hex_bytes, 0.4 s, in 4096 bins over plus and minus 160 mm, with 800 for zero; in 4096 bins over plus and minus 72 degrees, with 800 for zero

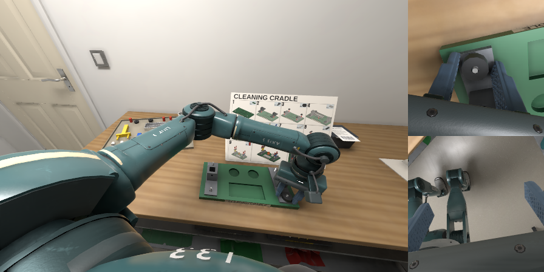R 431 146 -13, 0 100 0, 83 0 -55, 110. L 272 427 238, 0 100 -1, -84 0 54, 39. Base. Head 34 37. Camera 467, 0 60 80, 100 0 0

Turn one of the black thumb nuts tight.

8008008008008008000008097FE7FF80580525CB34800800800800800
